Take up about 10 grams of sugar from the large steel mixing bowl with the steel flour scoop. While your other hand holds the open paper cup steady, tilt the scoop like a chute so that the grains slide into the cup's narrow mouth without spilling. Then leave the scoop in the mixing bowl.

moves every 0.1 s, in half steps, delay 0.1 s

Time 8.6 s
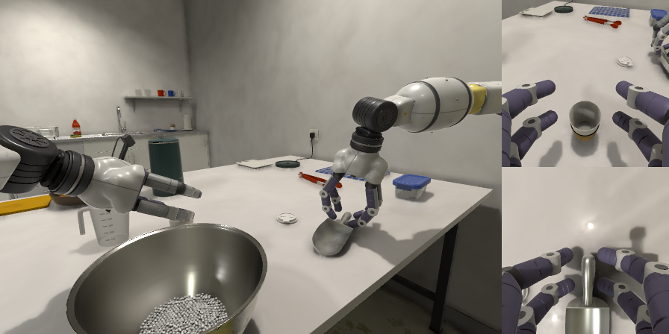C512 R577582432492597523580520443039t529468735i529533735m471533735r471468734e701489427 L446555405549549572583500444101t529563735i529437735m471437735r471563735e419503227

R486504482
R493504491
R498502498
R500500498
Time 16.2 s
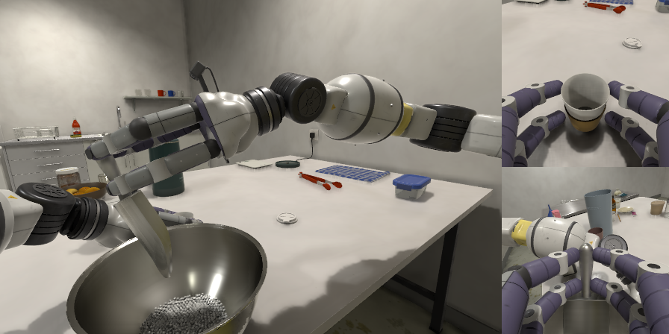C512 R449519337409527467470512594017t529480734i529523735m471519734r471483733e632516413 L448579407549548572583500444068t529546735i529453735m471453735r471547735e418509232

R529546461504484533500 Lt500495500i500505500m500505500r500495500
R527550473498484532500 Lt500495500i500505500m500505500r500495500
R524550481497486528500 Lt500495500i500505500m500505500r500495500
R519548492496490520500 Lt500499500i500501500m500505500r500495500
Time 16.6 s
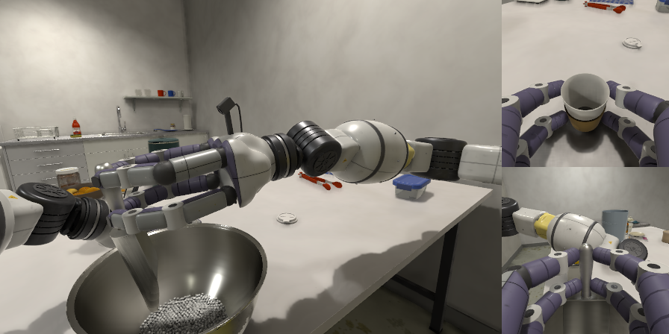C512 R454526330409509460460501592017t530480734i529523735m471519734r471483733e635536416 L448579407549548572583500444057t529541735i529458735m471458735r471542735e418509232

R512542499497494510500 Lt500498499i500503499m500502499r500498499
R508538501498498504500 Lt500497499i500505499m500504499r500497499
R510534503
R519528508 Li500504499
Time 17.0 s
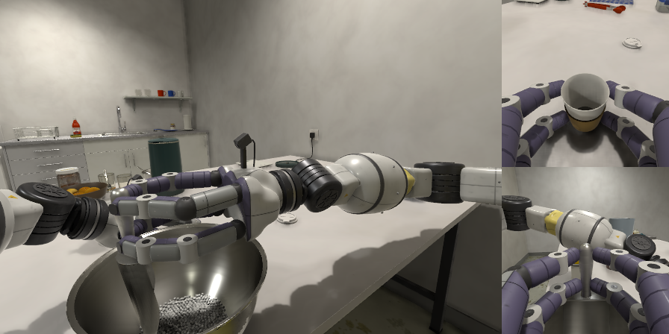C512 R457536329410499456456499590017t529480734i529523735m471519734r471483733e639554416 L448579407549549572583500444055t529540734i529459735m471460735r471540734e418509232

R527522513
R530514516500498498500
R531508514503498494500
R519502510506500487500
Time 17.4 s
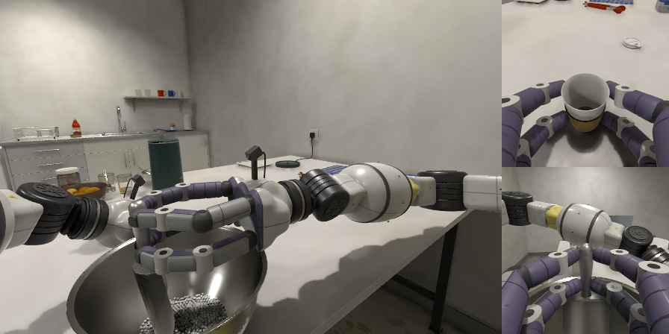C512 R462540331410499456456499590017t530480734i529523735m471519734r471483733e643557418 L448579407549548572583500444054t529540734i529460734m471460735r471540734e418509232

R502498498511498479500
R483500492513498473500
R473498489514500469500e465322486 Le500500500
R467496486516502466500e454352468
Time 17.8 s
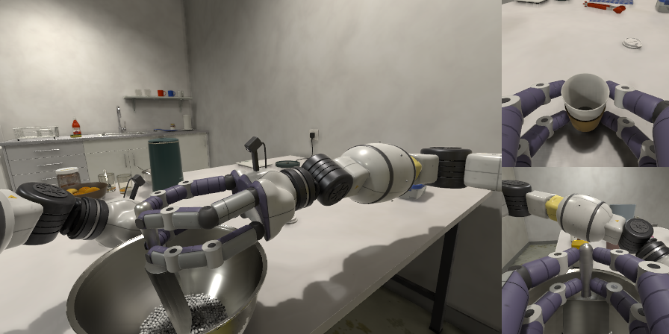C512 R462541332411515456455499590017t530480734i529523735m471519734r471483733e641527420 L448579407549549572583500444054t529540734i529460734m471460734r471540734e418509232

R464500482518502464500e443378455
R458498479519502462500
R454496480517504464500
R457494487514510465500
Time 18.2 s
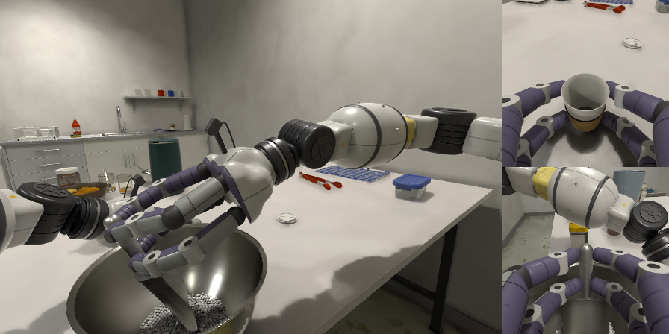C512 R455542329417539459456500590017t530480734i529523735m471519734r471483733e632511413 L448579407549549572582500443054t529540734i529460734m471460734r471540734e418509233

R462492495512514469500
R474486511507522475500
R490480531502530480500
R503474545498534484500
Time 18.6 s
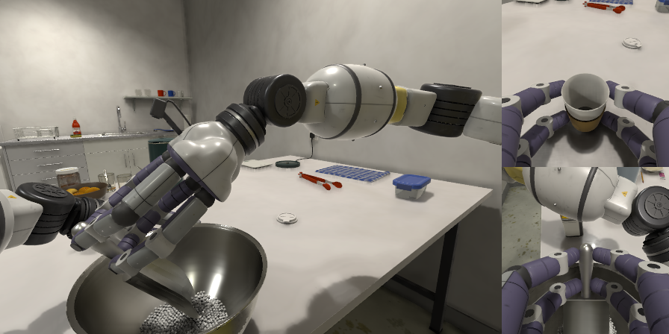C512 R448542328426560469464503593017t530480734i529523735m471519734r471483733e619496399 L448579407549549572583500444054t529540734i529460734m471460734r471540734e418509232

R510472552496536485500
R513476556494536487500
R515474558492536487500
R517478557492534487500
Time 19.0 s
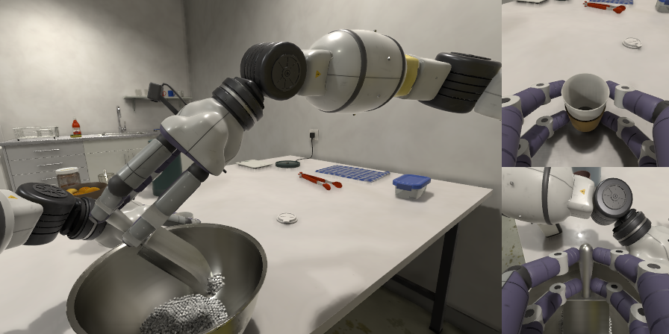C512 R450537341428568487493511599017t530480734i529523735m471519734r471483733e621479392 L447579407549548572583500444054t529540734i529460734m471460734r471540734e418509232

R514482552491534489500
R514486550489534491500e507458479
R518486551487534490500
R522486551487534490500
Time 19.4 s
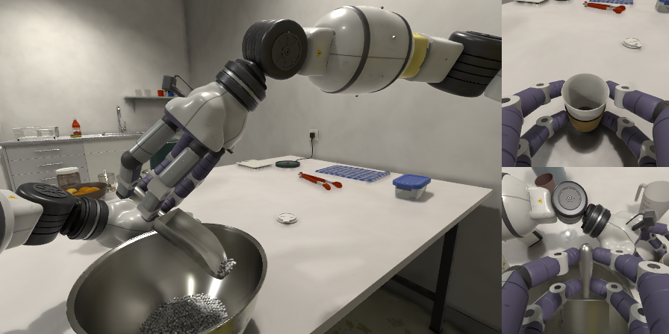C512 R454533353432573499520520596017t530480734i529523735m471519734r471483733e624471389 L448579407549548572583500444054t529540734i529460734m471460734r471540734e418509232

R526488552487534492500
R528492548487534492500
R527494544489534491500
R525498541489534489500
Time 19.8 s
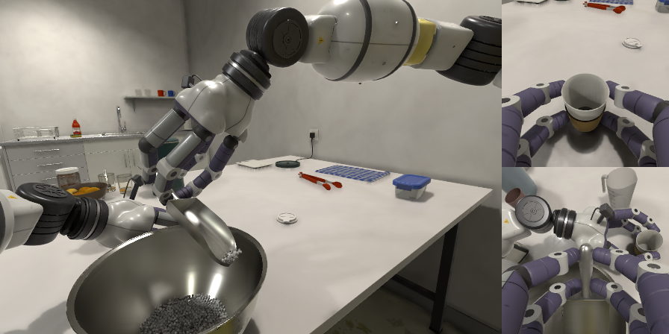C512 R460531365437577508545528585017t530480734i529523735m471519734r471483733e627466388 L448579407549548572583500444054t529540734i529460734m471460734r471540734e418509232

R524502537487534488500
R526504537487534490500
R528504534487534492500
R533504530485534492500
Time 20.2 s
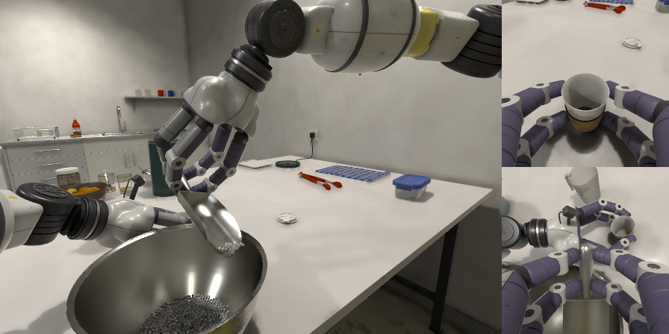C512 R465532372444582514564532570017t530480734i529523735m471519734r471483733e627463386 L448579407549548572583500444054t529540734i529460734m471460734r471540734e418509232

R537506531485534492500
R541506527485534494500
R546504522485534494500e519478496
R546504518484532496500
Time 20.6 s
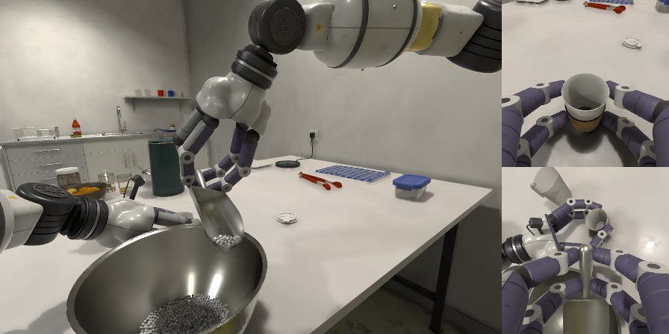C512 R473533379452586517581536547017t530480734i529523735m471519734r471483733e630460386 L448579407549548572583500444054t529540734i529460734m471460734r471540734e418509232

R549508514484534496500
R551508510484534498500
R552506504484532498500
R542504503486524498500
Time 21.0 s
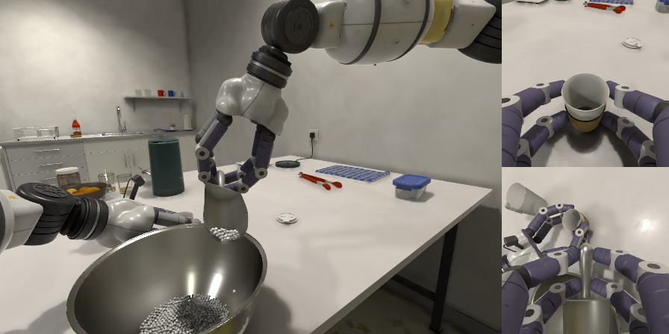C512 R485535382457588519590540516017t530480734i529523735m471519734r471483733e638454387 L448579407549548572583500444054t529540734i529460734m471460734r471540734e418509232

R526502501490516497500
R514504500494510497500i500456477m500461480
hold
hold
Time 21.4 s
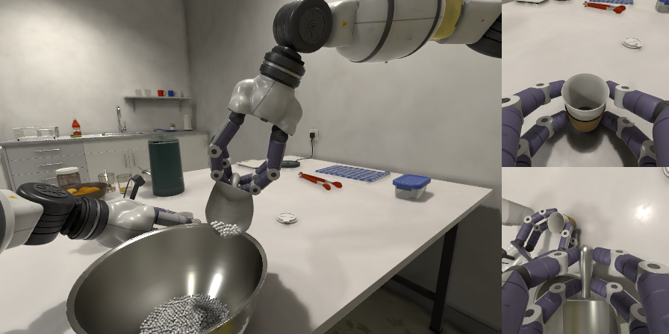C512 R491536382459590518591541504017t530480734i529523734m471519734r471483733e641453388 L448579407549548572583500444054t529540734i529460734m471460734r471540734e418509232

hold
hold
hold
R500498504
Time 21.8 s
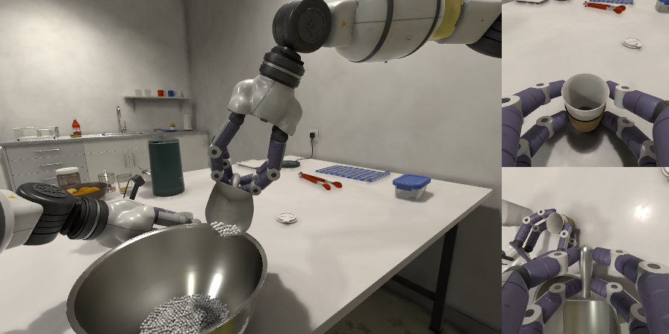C512 R491536382460590518592540504017t530480734i529523734m471519734r471483733e640453388 L448579407549548572583500444054t529540734i529460734m471460734r471540734e418509232

R499500510500502500500
R499502524500506500500
R497504538500510500500
R495504556498514500500
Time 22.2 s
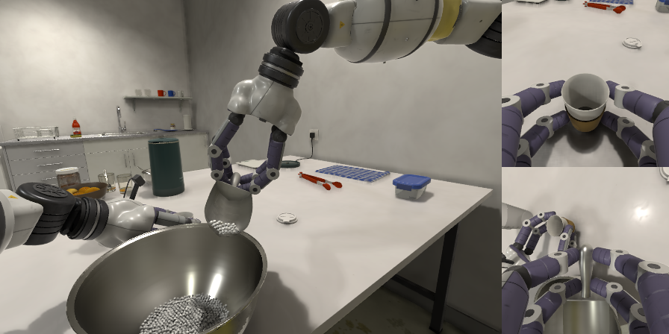C512 R491536386461590519592540501017t530480734i529523734m471519734r471483733e640454388 L448579407549548572583500444054t529540734i529460734m471460734r471540734e418509232

R494506570498518500500
R493506578500520502500e488508499
R491508577502520502500
R491506577502522502500
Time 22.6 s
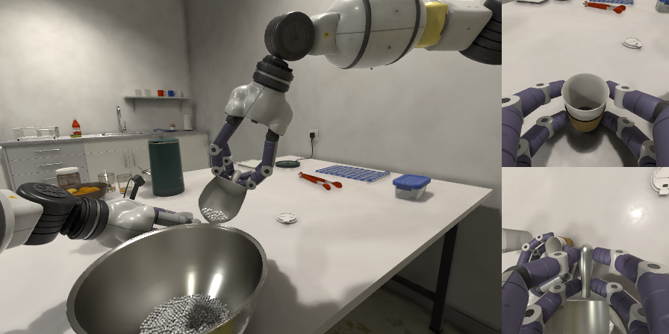C512 R489537399463590522591540490017t530480734i529523734m471519734r471483733e638456389 L448579407549549572583500444054t529540734i529460734m471460734r471540734e418509232

R491508577502522502500
R489510577502522502500
R487510573502520502500
R483516572504520502500
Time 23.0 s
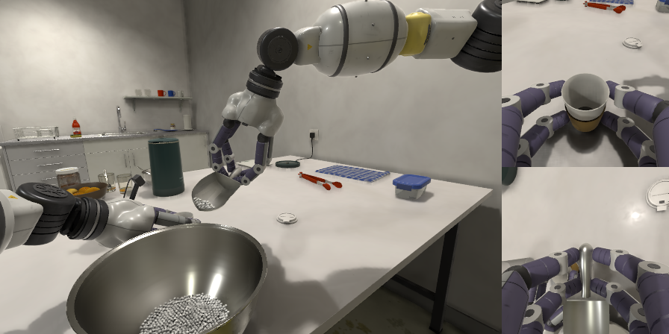C512 R487539418467590528588540474017t530480734i529523734m471519734r471483733e632462389 L448579407549549572583500444054t529540734i529460734m471460734r471540734e418509232

R479522570505518505500
R476524566505516507500
R475528559505516507500
R471528555507514507500
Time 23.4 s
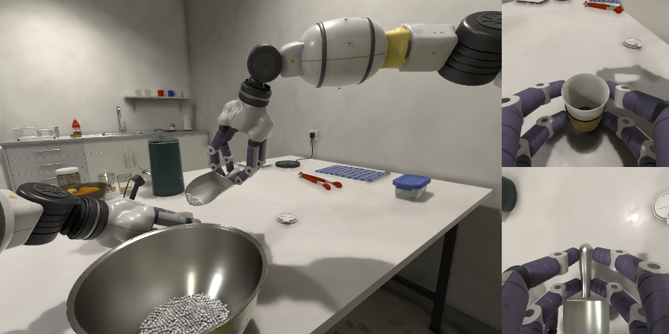C512 R484543432469590532584542464017t530480734i529523734m471519734r471483733e626468389 L448579407549549572583500444054t529540734i529460734m471460734r471540734e418509232

R470528547509510509500
R471526539509508509500e483512492
R472526529509506509500e487508492
R471520521513502512500e496500498
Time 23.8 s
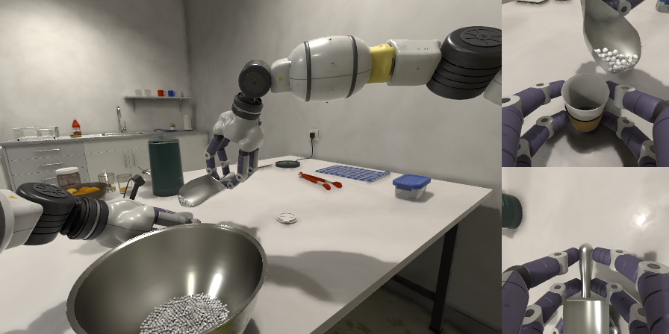C512 R477550444468587538578547458017t530480734i529523734m471519734r471483733e619475387 L448579407549549572583500444054t529540734i529460734m471460734r471540734e418509232

R476518517514500514500e506494503
R481510510516500514500e512482499
R486502502520500515500e517470496
R493494495520498515500e524468501
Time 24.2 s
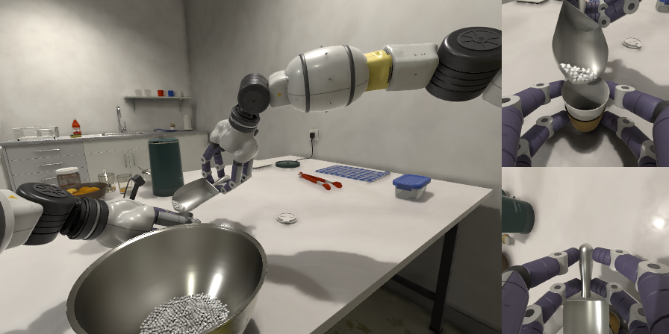C512 R472553448462580546573556462017t530480734i529523734m471519734r471483733e619474387 L448579407549549572583500444054t529540734i529460734m471460734r471540734e418509232

R497492494520496515500e529474508
R499492494520496517500e531480514
R499494490518496516500e528488516
R503492490516496514500e523486511
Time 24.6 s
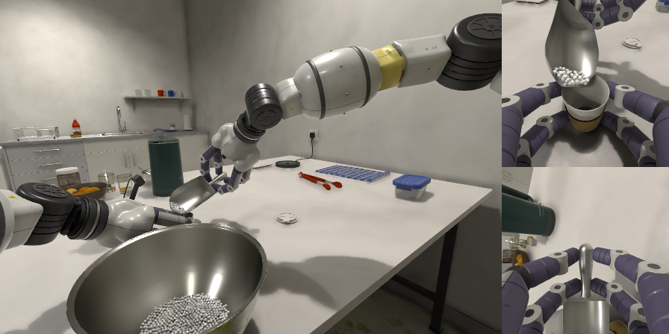C512 R470551447452565559566571475017t530480734i529523734m471519734r471483733e626468389 L448579407549548572583500444054t529540734i529460734m471460734r471540734e418509232

R505492493515496512500e523492513
R503492494514494514500e522502521
R502498496514494514500e520504521
R502498496514494514500
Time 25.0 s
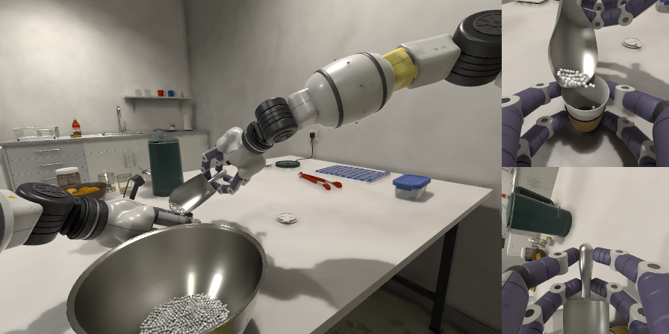C512 R471549446445554564559579485017t530480734i529523734m471519734r471483733e629467391 L448579407549548572583500444054t529540734i529460734m471460734r471540734e418509232

R503494492514496516500
R503496494512496516500
R500498498512494514500
R500498498514494514500
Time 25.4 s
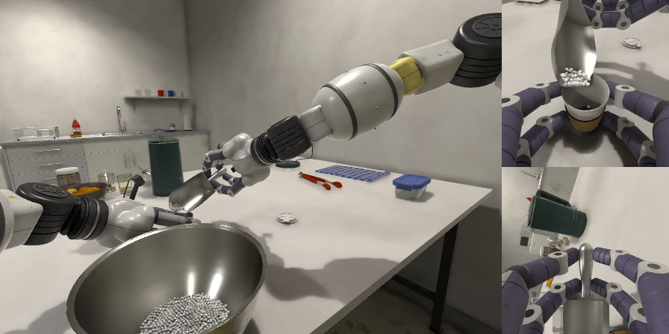C512 R471547445437538567549587497017t530480734i529523734m471519734r471483733e633468395 L448579407549548572583500444054t529540734i529460734m471460734r471540734e418509232

R503496494516494514500e504516515
R501496494516494514500
R501494494516494516500
R502496496516494514500
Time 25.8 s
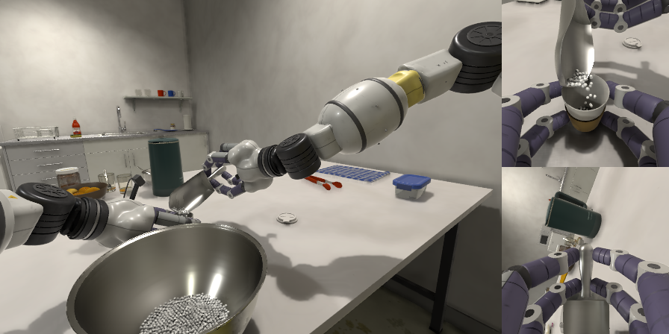C512 R471545444430523568540591510017t530480734i529523734m471519734r471483733e634472398 L448579407549548572583500444054t529540734i529460734m471460734r471540734e418509232

R500498496517494512500e499522512
R498496498513496512500e494512501
R498498496509496509500e491502495
R500498496507498505500e486488482
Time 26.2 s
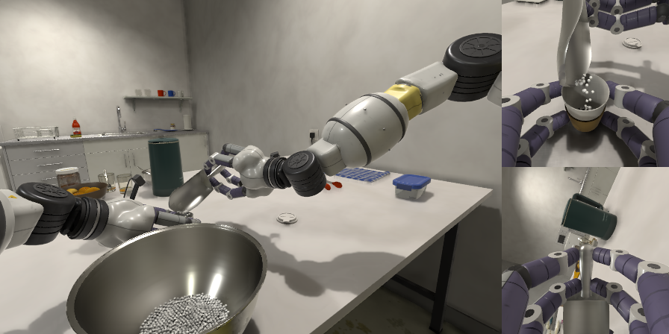C512 R471544443426511567532593520017t530480734i529523734m471519734r471483733e633475400 L448579407549549572583500444054t529540734i529460734m471460734r471540734e418509232

Re483478474
hold
R500500502500500500500
Re498496496
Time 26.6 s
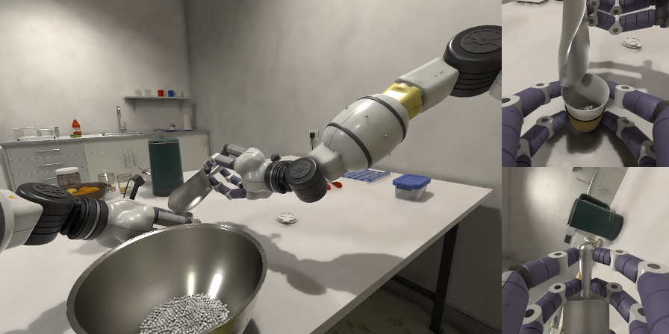C512 R471543442425506566529593524017t530480734i529523734m471519734r471483733e631472396 L448579407549548572583500444054t529540734i529460734m471460734r471540734e418509232

hold
hold
hold
R500498500
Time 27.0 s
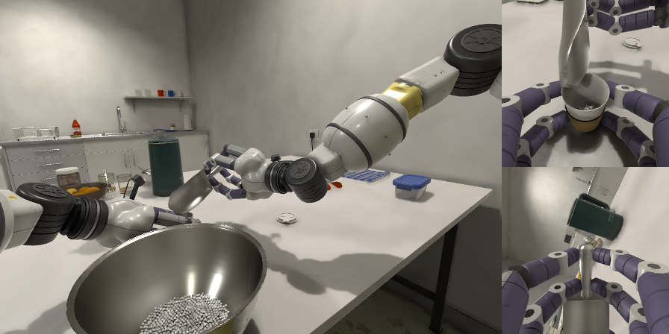C512 R471544442425506566529593524017t530480734i529523734m471519734r471483733e631472396 L448579407549548572583500444054t529540734i529460734m471460734r471540734e418509232

hold
R500498500498502500500 Lt500498500i500502500
R500494504491504491500 Lt500499500i500501500m500501500r500499500
R499488506484508482500 Lt500501500i500499500m500499500r500501500
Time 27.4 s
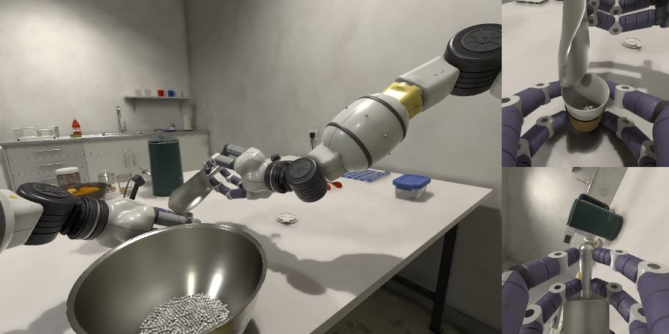C512 R471543442425507566529593523017t530480734i529523734m471519734r471483733e631472396 L448579407549549572583500444054t529540735i529460734m471460734r471540734e418509232

R500480504479510477500e505456472 Lt500503500i500497500m500497500r500503500
R498484502475510473500e507464479 Lt500505500i500495500m500495500r500506500
R503482504475508471500e507464477 Lt500516500i500484500m500484500r500516500
R510476499475506471500e514470486 Lt500525500i500475500m500475500r500525500
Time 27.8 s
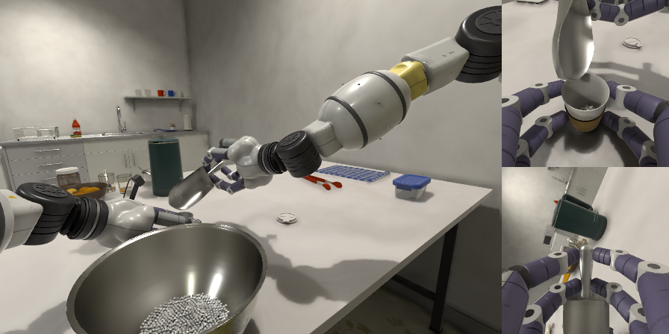C512 R471542444433527569545589508017t530480734i529523734m471519734r471483733e632464391 L448579407549549572583500444060t529543735i529457735m471457735r471543735e418509232

R521474492477500471500e528480505
R531472492477496471500e533480510
R540470489480492469500
R543470481482488468500 Li500499500r500501500
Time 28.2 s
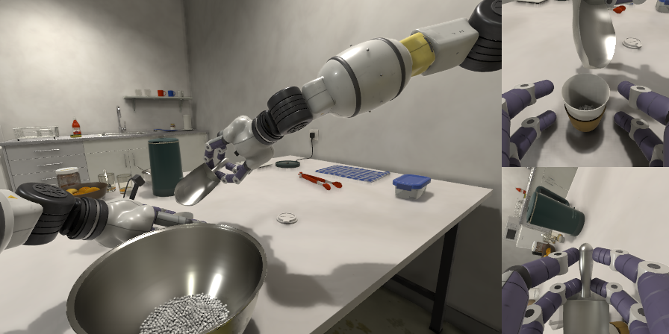C512 R475538443442552563563577494017t530480734i529523734m471519734r471483733e636458390 L448579407549549572583500444108t529567735i529433735m471434735r471567735e418509232

R537472476486486468500 L498496498
R525474475489484471500 L498494498
R508472469495478473500 L495486493
R492474465501474478500 L491478489
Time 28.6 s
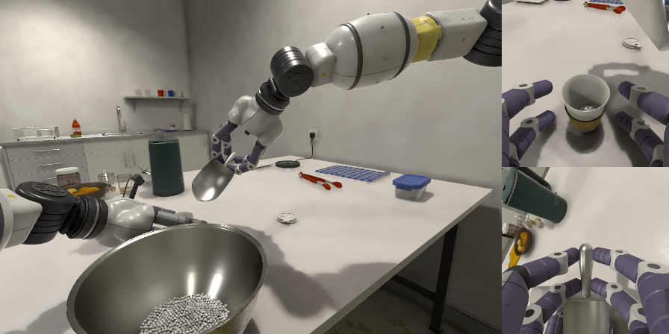C512 R483531436451572550581558497017t530480734i529523734m471519734r471483733e641457392 L447578407549548572583500444109t529568735i529432735m471433735r471568735e418509231

R479476457506470483500 L488470484
R470474448510466487500 L486464482
R469472442509466489500 L486460480
R469470440509466489500 L484458480498502500500
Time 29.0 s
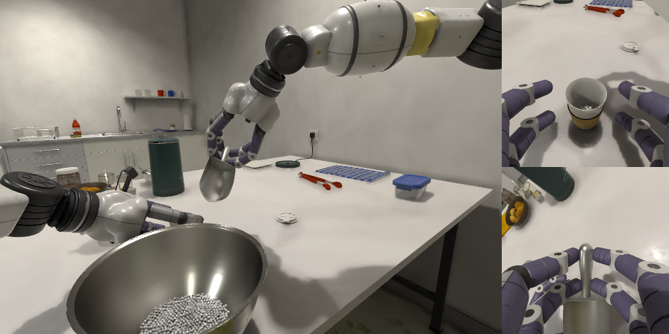C512 R478525426450576541586546520017t530480734i529523734m471519734r471483733e638458391 L445571403549548573583501444109t529568735i529432735m471433735r471568735e418506227

R470472434511466491500 L474454479
R468474430513466494500 L464450480498506502500
R469478426513466494500 L457444477496508503500
R467482425513466495500e486494484 L450438478494510503500
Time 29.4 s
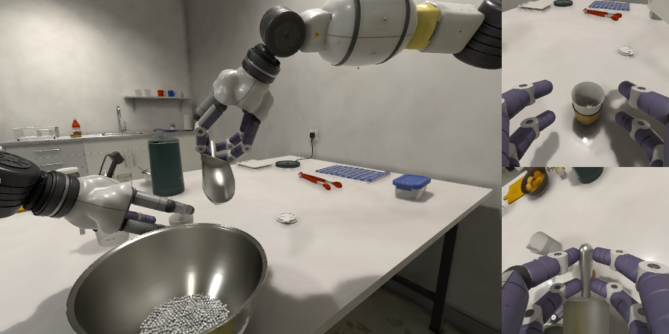C512 R472520412446576535582538542017t530480734i529523734m471519734r471483733e635458389 L440562399550549571582500442109t529568735i529432735m471433735r471568735e419504224

R465490425514466500500 L446438477494510503500
R461494423516466502500 L444436477493510505500
R464498419516464504500 L444436477493510505500
R466498419513464506500 L446436479493512505500
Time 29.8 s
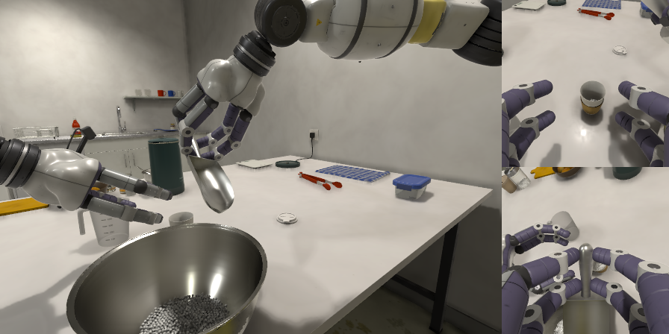C512 R463517393439573529567529569017t530480734i529523734m471519734r471483733e631458385 L427547392554554564577500436109t529568735i529432735m471433735r471568735e420497227

R471500420513466508500 L448438480495510505500
R476502416513466508500 L450442480495510505500
R480502415513464510500 L454448480495508505500
R484502413511464509500 L463456487495506505500
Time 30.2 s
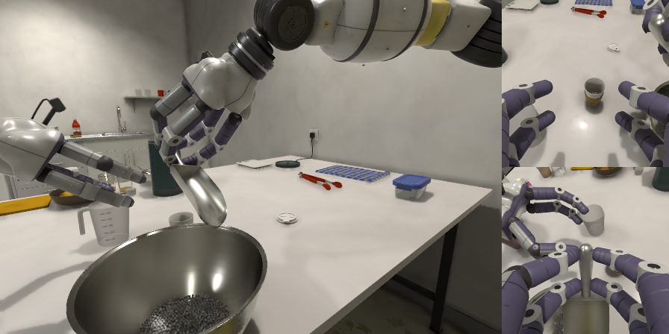C512 R456517375429568520545522587017t530480734i529523734m471519734r471483733e631459386 L416534387557558558571500430110t529568735i529432735m471433735r471568735e422492234

R490506418511466511500 L479472493496504503500
R490508418511466511500e508512517 L488484497
R489514426508468513500e504520519 L494494499
R482522431506468513500e497530522
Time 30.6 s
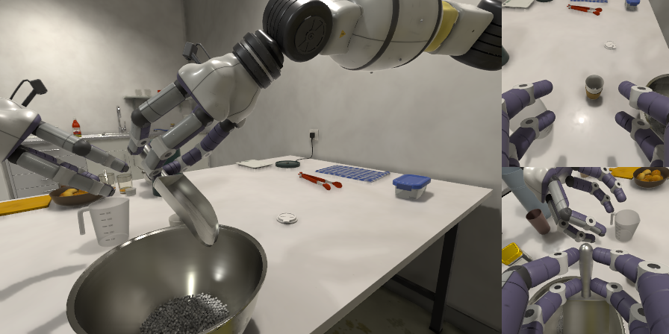C512 R454517358421561510524516596017t530480734i529523734m471519734r471483733e632460387 L411529385558560556570500428110t529568735i529432735m471433735r471568735e423490237

R475534445505472513500 L502502502500502500500
R468540452505472513500
R465548455502474514500
R464548461502476514500 L498500500
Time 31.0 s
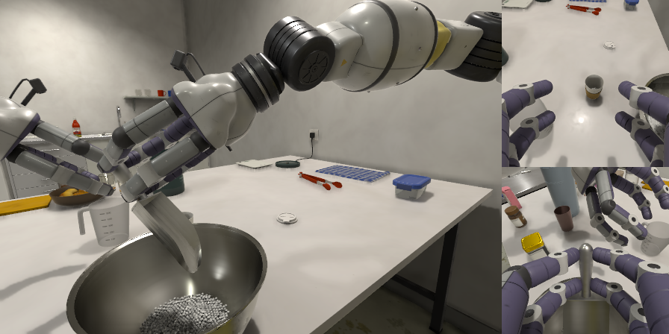C512 R448523344416554496502511599017t530480734i529523734m471519734r471483733e629467390 L411529385558560555569500427110t529568735i529432735m471433735r471568735e423490238

R468548466502478514500
R471544472501482512500
R478540483499486510500
R485536490499490506500
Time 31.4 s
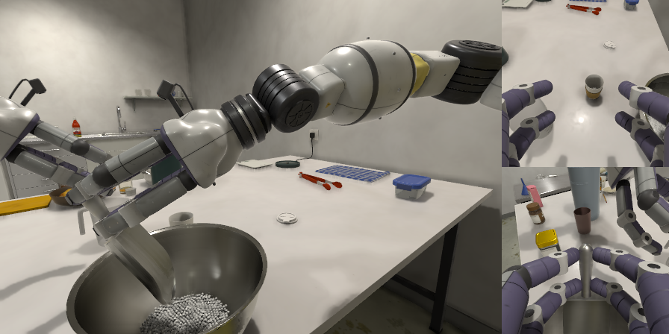C512 R441533336413546483485508598017t530480734i529523734m471519734r471483733e623479394 L411529385558560555569500428110t529568735i529432735m471433735r471568735e423490238

R490530497
R494524499e492512499
R496524500e494508499
R496522500e494512501
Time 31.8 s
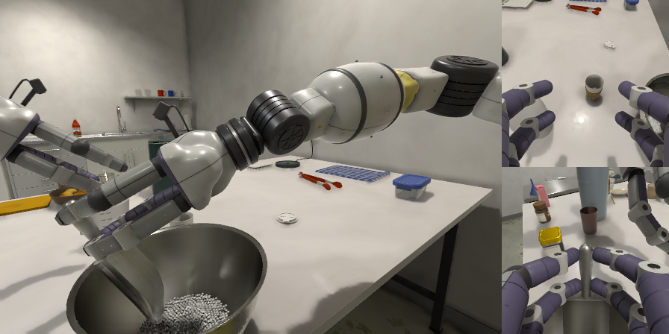C512 R438540334412543479480507598017t530480734i529523734m471519734r471483733e620486395 L411529385558560555569500428110t529568735i529432735m471433735r471568735e423490238

R496518502e494512501
R496514502e496508500
R498510502e498506500
Re500502500
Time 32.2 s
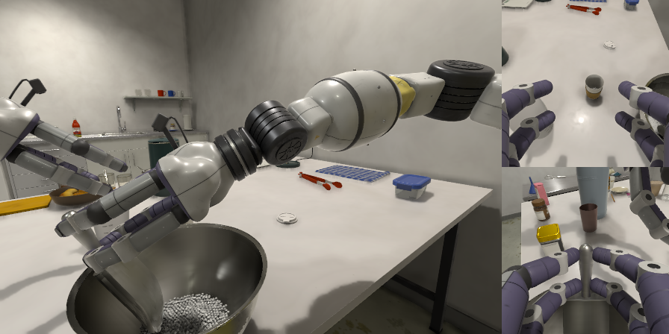C512 R437543334412543479480508598017t530480734i529523734m471519734r471483733e619488395 L411529385558560555569500428110t529568735i529432735m471433735r471568735e423490238

hold
R500500500
hold
hold
